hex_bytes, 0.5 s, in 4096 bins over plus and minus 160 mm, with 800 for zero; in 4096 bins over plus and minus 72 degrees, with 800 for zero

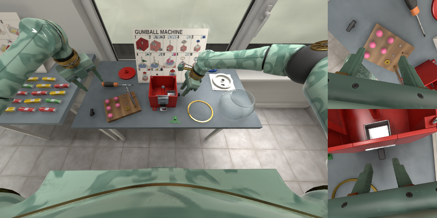R 111 495 410, -34 94 -1, -4 -1 100, 40. L -321 367 348, 2 99 10, 74 -8 67, 68. Base. Head 0 60. Camera 559, 0 86 50, 100 0 0

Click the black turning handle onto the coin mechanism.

70E76159191A821411A2B85551CB177135BF4C062C800800800800800
